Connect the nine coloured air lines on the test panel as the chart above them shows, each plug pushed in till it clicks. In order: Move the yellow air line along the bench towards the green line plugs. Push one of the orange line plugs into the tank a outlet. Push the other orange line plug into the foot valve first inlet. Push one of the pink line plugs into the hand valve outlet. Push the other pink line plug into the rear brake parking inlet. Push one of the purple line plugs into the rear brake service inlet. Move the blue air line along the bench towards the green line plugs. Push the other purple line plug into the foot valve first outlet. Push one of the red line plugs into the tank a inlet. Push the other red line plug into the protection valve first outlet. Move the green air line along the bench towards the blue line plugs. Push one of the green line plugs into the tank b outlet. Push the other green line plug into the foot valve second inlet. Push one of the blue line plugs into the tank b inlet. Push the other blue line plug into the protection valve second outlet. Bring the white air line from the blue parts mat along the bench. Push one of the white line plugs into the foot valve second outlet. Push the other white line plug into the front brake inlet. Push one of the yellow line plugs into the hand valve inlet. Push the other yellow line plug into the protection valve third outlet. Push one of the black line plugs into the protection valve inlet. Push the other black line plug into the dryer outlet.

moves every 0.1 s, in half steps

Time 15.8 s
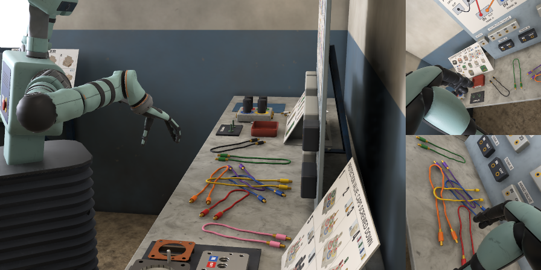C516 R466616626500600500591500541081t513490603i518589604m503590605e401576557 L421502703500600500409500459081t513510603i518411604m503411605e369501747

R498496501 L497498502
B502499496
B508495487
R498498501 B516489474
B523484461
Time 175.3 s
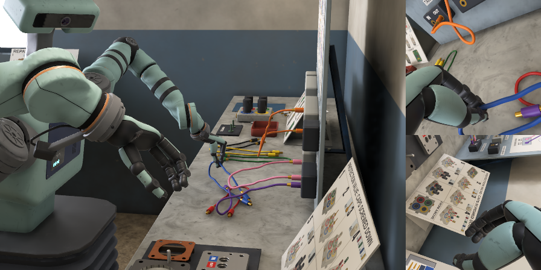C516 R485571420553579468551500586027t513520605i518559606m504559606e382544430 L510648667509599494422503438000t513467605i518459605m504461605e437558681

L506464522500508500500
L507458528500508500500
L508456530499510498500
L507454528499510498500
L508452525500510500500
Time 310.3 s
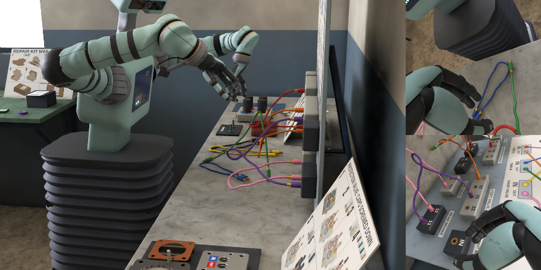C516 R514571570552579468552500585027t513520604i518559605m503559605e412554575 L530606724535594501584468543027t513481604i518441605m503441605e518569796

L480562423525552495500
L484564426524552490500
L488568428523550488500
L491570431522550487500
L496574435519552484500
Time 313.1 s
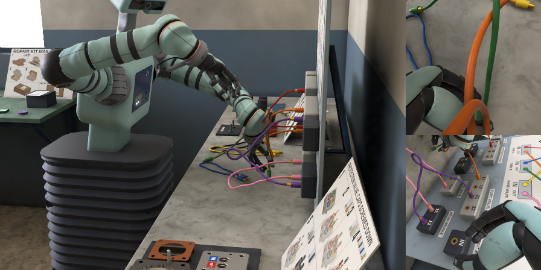C516 R514571570552579468552500585027t513520604i518559605m503559605e412554575 L551656679562578491556448435027t513480604i518441605m503441605e520600735

L492508498494502501500
L489518493489504502500
L496516498488504500500
L505512504490504499500
L506506506494502501500
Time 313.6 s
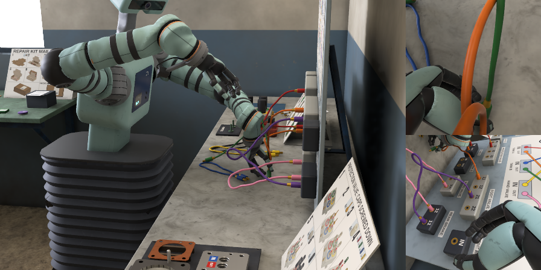C516 R514571570552579468552500585027t513520604i518559605m503559605e412554575 L550660677561577484555444438027t513480604i518441605m503441605e519604738

L502504503
L501500502
hold
L499496503
hold
Lt500498500i500502500m500503500
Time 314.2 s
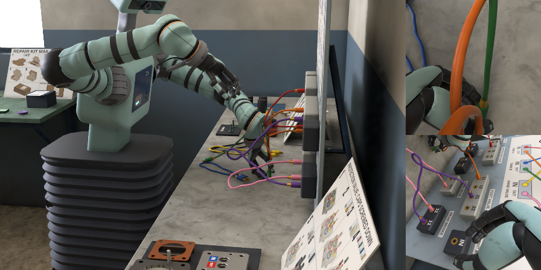C516 R514571570552579468552500585027t513520604i518559605m503559605e412554575 L551660678560578483555444438027t513480604i518441605m503441605e519605738

Lt500496500i500504500m500505500
Lt500496500i500504500m500505500
Lt500496500i500504500m500505500
Lt500496500i500504500m500505500
Li500504500m500505500
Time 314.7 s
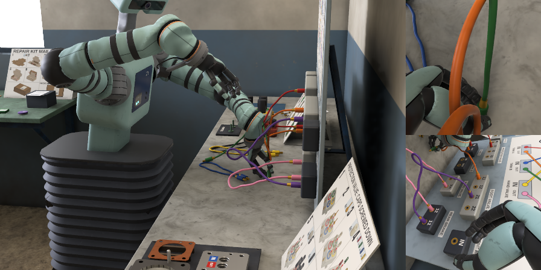C516 R514571570552579468552500585027t513520604i518559605m503559605e412554575 L551660678560578483555444438016t513475604i518446605m503448605e519605738

Lt500496500i500504500m500505500
Lt500496500i500505500m500505500
Lt500501500i500505500m500506500
Lt500495499i500503499m500502499
Lt501487496i499508497m500505497
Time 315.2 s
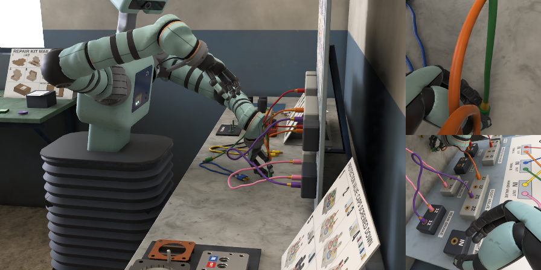C516 R514571570552579468552500585027t513520604i518559605m503559605e412554575 L551660678560578483555444438010t513474605i518451605m503454606e519605738

Lt502479493i499511495m501506496
Lt502479492i499512495
Lt502480493
Lm500507497
hold
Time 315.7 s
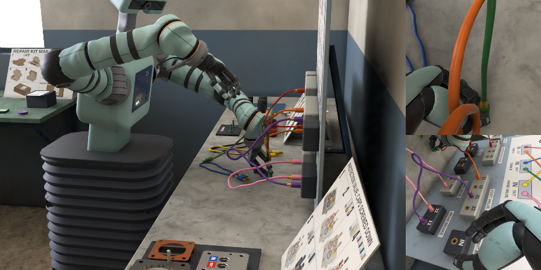C516 R514571570552579468552500585027t513520604i518559605m503559605e412554575 L551660678560578483555444438007t513472604i517451605m504454605e519605738

hold
L497488502
L497480502
L487474505
L475472508
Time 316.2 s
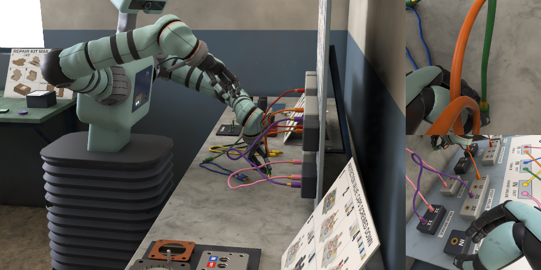C516 R514571570552579468552500585027t513520604i518559605m503559605e412554575 L549656678561578483555443438007t513472604i517451605m503454606e520603739

L466480509
L458492511500500500500
L443496513
L436496514
L455486510499494505500
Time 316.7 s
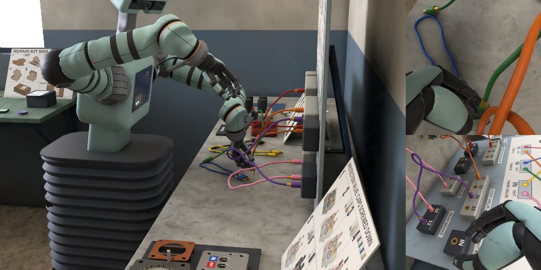C516 R514571570552579468552500585027t513520604i518559605m503559605e412554575 L536655681561578482555443439007t513472604i517451605m503454606e522601743

L474472506496484509500
L474450506493470516500
L467428508487458522500
L465414507484454524500
L469410507481454523500e513452525
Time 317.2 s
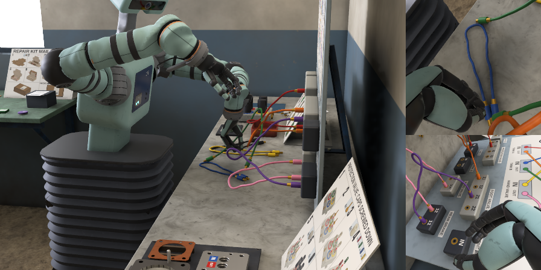C516 R514571570552579468552500585027t513520604i518559605m503559605e412554575 L527638682551585492580449468000t513463602i517456603m504458603e526589747

L475408508480452521500i500507497e510458533
L482406508479452519500
L491422505481462516500t500503503i501499502m500500502
L498460504
L501490502498496504500t500501502i501501501
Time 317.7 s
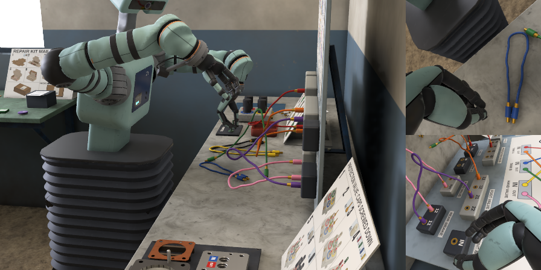C516 R514571570552579468552500585027t513520604i518559605m503559605e412554575 L524621684542590494591458501000t513465604i518454605m504458605e528580755

Lt500499500i500503500
L498498501t501492497i499506498m500503498
Lt501485494i499510496m500505497
Lt501488495i499508497m500504498
L500488504t501493497i500504498m500500499
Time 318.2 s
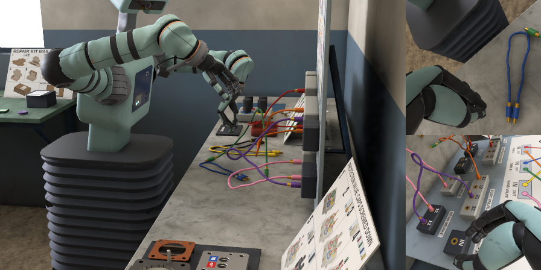C516 R514571570552579468552500585027t513520604i518559605m503559605e412554575 L524621683542591494591458501000t513462603i518456605m503460604e528580755

L501476506498498501500t501506500i500494500m500490501
L510460520493490504500t500517501i501484501m500485501
L524448541489480509500t500519501i501484500m500483501
L534450561483472515500i500489500m500487500
L538462575479466515500m500493500
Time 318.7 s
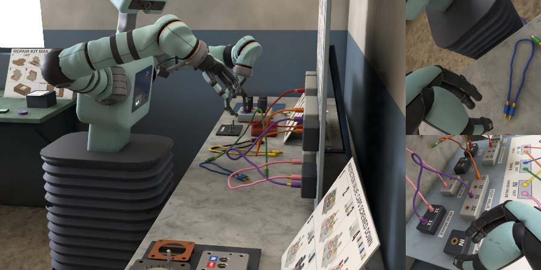C516 R514571570552579468552500585027t513520604i518559605m503559605e412554575 L530610693536593490592467521027t513480604i519440605m503441605e527576767

L540470583476462514500
L538476584474460515500
L540482583472460512500
L542488582473462509500
L540500576475464505500
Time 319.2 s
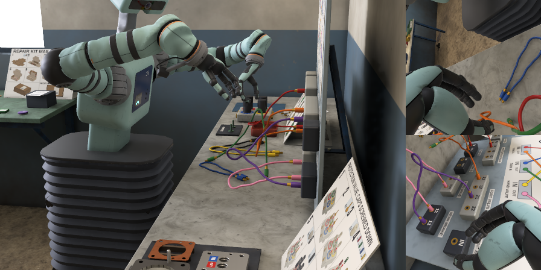C516 R514571570552579468552500585027t513520604i518559605m503559605e412554575 L541605715531593478579487560030t513482604i518440605m503440605e518581796

L538510564477468504500
L528514544483478503500
L516516523491488501500
L505512509
L499502503500498500500
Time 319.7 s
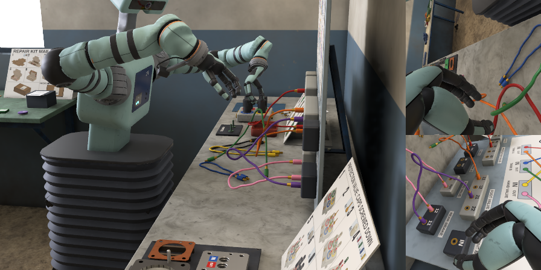C516 R514571570552579468552500585027t513520604i518559605m503559605e412554575 L547609723533590473570496572030t513482604i518440605m503440605e511587807

L498498501
hold
hold
L499510503
L499528503500502500500
L498536504
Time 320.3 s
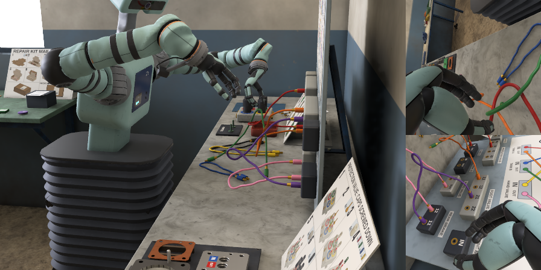C516 R514571570552579468552500585027t513520604i518559605m503559605e412554575 L547611723533591473569496572030t513482604i518440605m503440605e510588807

L497536502
L498530501
L498522501
L498512501
hold
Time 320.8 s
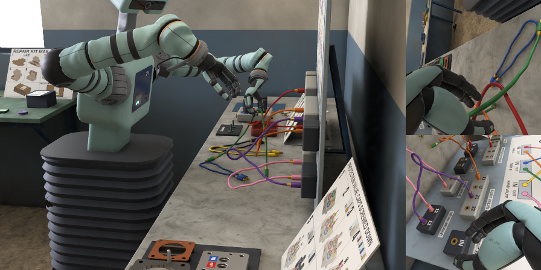C516 R514571570552579468552500585027t513520604i518559605m503559605e412554575 L547620723533591473570496571030t513482604i518440605m503440605e509593807

hold
Lt500499500i500501500m500501500
Lt500495500i500505500m500505500
hold
Lt500495500i500505500m500505500
Lt500496500i500505500m500505500
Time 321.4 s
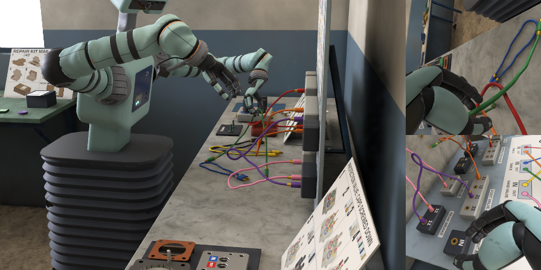C516 R514571570552579468552500585027t513520604i518559605m503559605e412554575 L547620723533591473570496571019t513477604i518445605m503445605e509593807

Lt500497500i500505500m500505500
Lt500497500i500505500m500505500
Lt500496500i500506500m500505500
Lt500496500i500506500m500505500
Lt500496500i499506500m500505500
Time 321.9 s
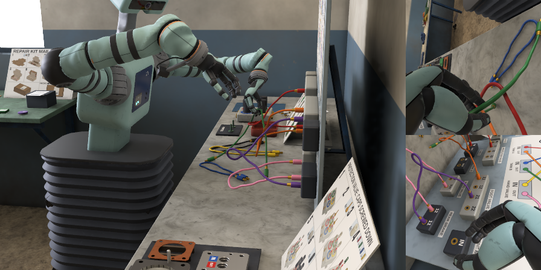C516 R514571570552579468552500585027t513520604i518559605m503559605e412554575 L547620723533591473570496571008t513472604i518453606m503452605e509593807

Lt500496500i499506500m500505500
Lt500496500m500505500
Lt499496500i500503499
Lt499496500i500505498m500506499
Lt500495500m500505500
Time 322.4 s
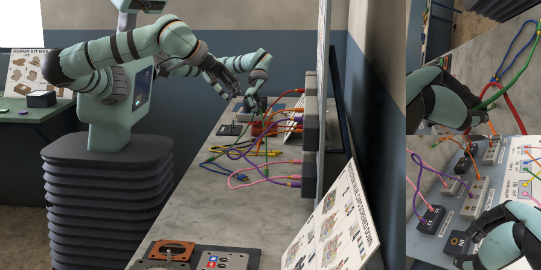C516 R514571570552579468552500585027t513520604i518559605m503559605e412554575 L547620723533591473570496571000t512468605i517460605m503460605e509593807

Lt500494500
Lt501488496i499507497m501503498
Lt503473487i497517491m501508495
Lt506461476i496525484m502513491
Lt506461475i496524483
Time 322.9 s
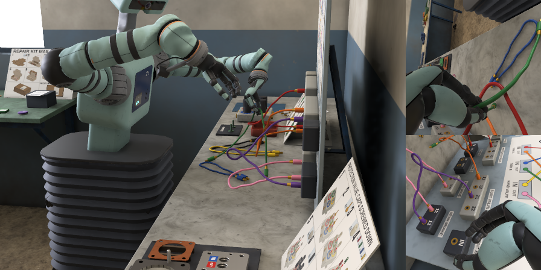C516 R514571570552579468552500585027t513520604i518559605m503559605e412554575 L547620723533591473570496571000t512465604i518463604m504465604e509593807

Lt506463476i496523484
Li496522485
hold
hold
hold
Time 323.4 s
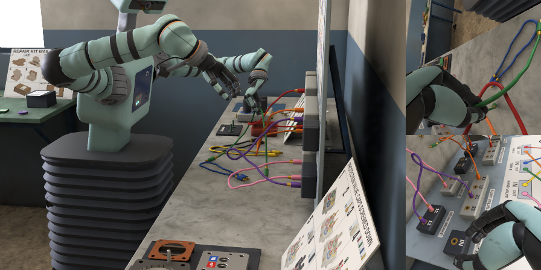C516 R514571570552579468552500585027t513520604i518559605m503559605e412554575 L547620723533591473570496571000t511464604i518463604m504465603e509593807

hold
hold
hold
hold
L493482504
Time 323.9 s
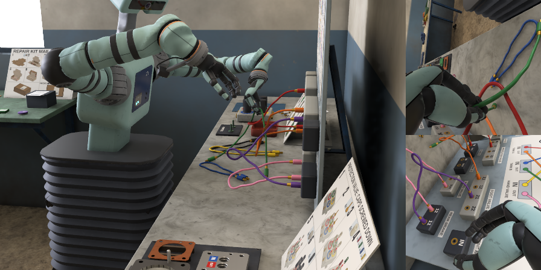C516 R514571570552579468552500585027t513520604i518559605m503559605e412554575 L547620724533591473570496571000t511464604i518463604m504465603e509593807

L487462505
L481444504
L477432504
L475426505
L473426505498500501500
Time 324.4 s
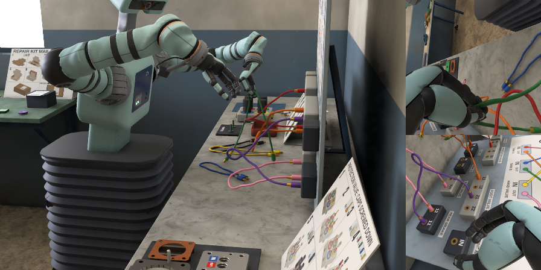C516 R514571570552579468552500585027t513520604i518559605m503559605e412554575 L542603724533590473570496572000t511464604i518463604m504465603e509584809

L473426505498500504500
L472426503498500504500
L469424500497500502500
L468424498495502503500
L465424495
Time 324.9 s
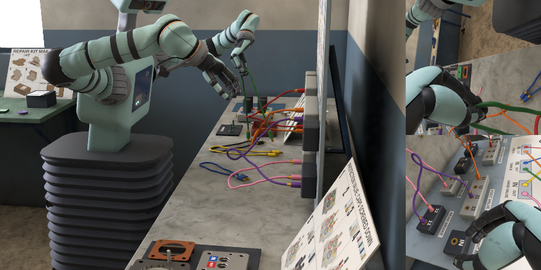C516 R514571570552579468552500585027t513520604i518559605m503559605e412554575 L534583724531591470570500571000t511464604i518463604m504465603e508573810

L464426491
L464430482
L462434476501500502500
L463444466
L464456454501500502500
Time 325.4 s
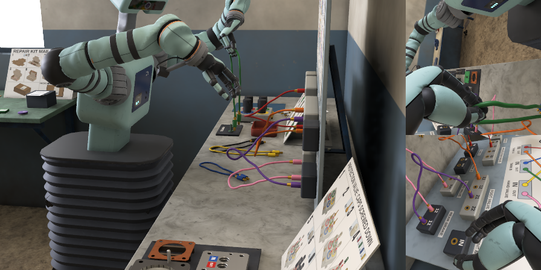C516 R514571570552579468552500585027t513520604i518559605m503559605e412554575 L524566717530591472570499572000t511464604i518463604m504465603e511563804

L465466442502500503500
L467476436503500505500
L472484445502500503500
L477488458501500502500
L487492478
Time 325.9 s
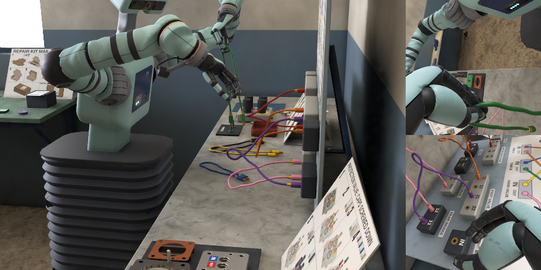C516 R514571569552579468552500585027t513520604i518559605m503559605e412554575 L517561702527593475570499572000t511464604i518463604m504465603e518556791

hold
hold
hold
hold
hold
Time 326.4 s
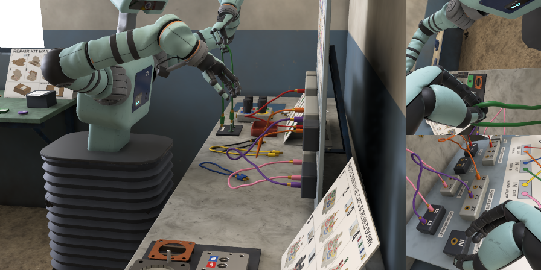C516 R514571570552579468552500585027t513520604i518559605m503559605e412554575 L517561702527593474570500572000t511464604i518463604m504465603e518556790

hold
hold
hold
hold
hold
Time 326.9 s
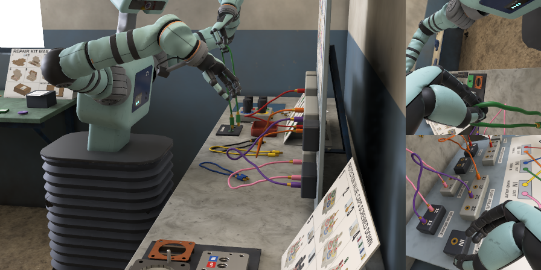C516 R514571570552579468552500585027t513520604i518559605m503559605e412554575 L517561702527593474570500572000t511464604i518463604m504465603e518556790

hold
hold
hold
hold
hold
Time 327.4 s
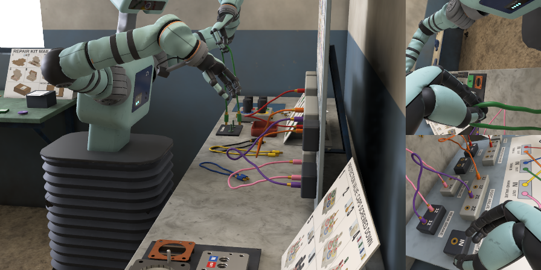C516 R514571570552579468552500585027t513520604i518559605m503559605e412554575 L517561702527593474570500572000t511464604i518463604m504465603e518556790

hold
hold
hold
hold
hold
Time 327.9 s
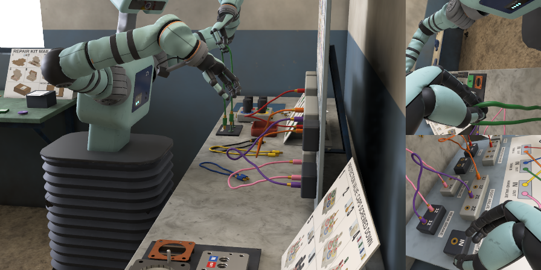C516 R514571570552579468552500585027t513520604i518559605m503559605e412554575 L517561702527593474570500572000t511464604i518463604m504465603e518556790

hold
hold
hold
hold
hold
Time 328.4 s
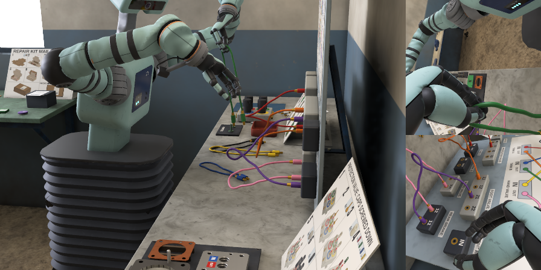C516 R514571570552579468552500585027t513520604i518559605m503559605e412554575 L517561702527593474570500572000t511464604i518463604m504465603e518556790

hold
hold
hold
hold
hold
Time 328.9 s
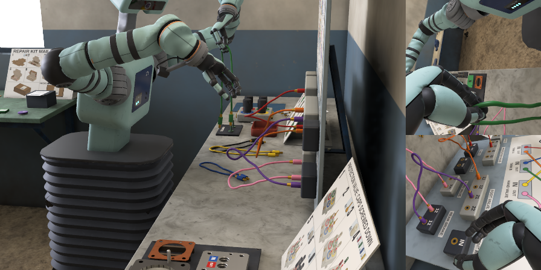C516 R514571570552579468552500585027t513520604i518559605m503559605e412554575 L517561702527593474570500572000t511464604i518463604m504465603e518556790

hold
hold
hold
hold
hold
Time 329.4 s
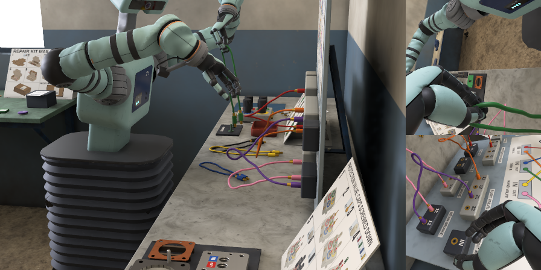C516 R514571570552579468552500585027t513520604i518559605m503559605e412554575 L517561702527593474570500572000t511464604i518463604m504465603e518556790

hold
hold
hold
hold
hold
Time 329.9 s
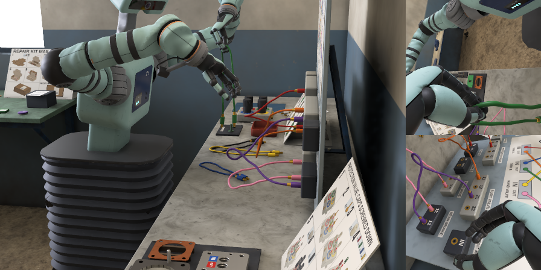C516 R514571570552579468552500585027t513520604i518559605m503559605e412554575 L517561702527593474570500572000t511464604i518463604m504465603e518556790

hold
hold
hold
hold
hold
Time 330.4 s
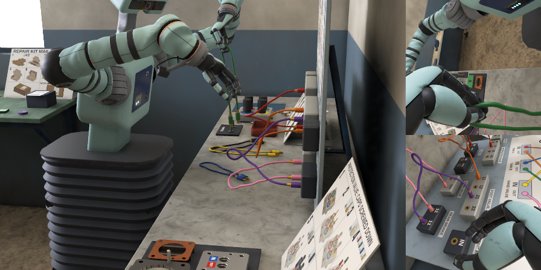C516 R514571570552579468552500585027t513520604i518559605m503559605e412554575 L517561702527593474570500572000t511464604i518463604m504465603e518556790

hold
hold
hold
hold
hold
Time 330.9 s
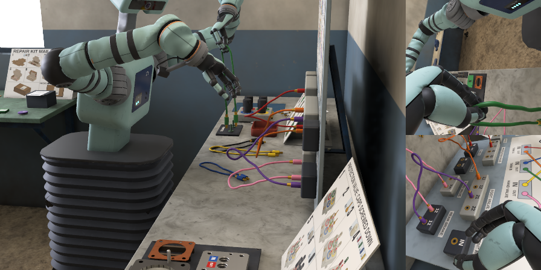C516 R514571570552579468552500585027t513520604i518559605m503559605e412554575 L517561702527593474570500572000t511464604i518463604m504465603e518556790

hold
hold
hold
hold
hold
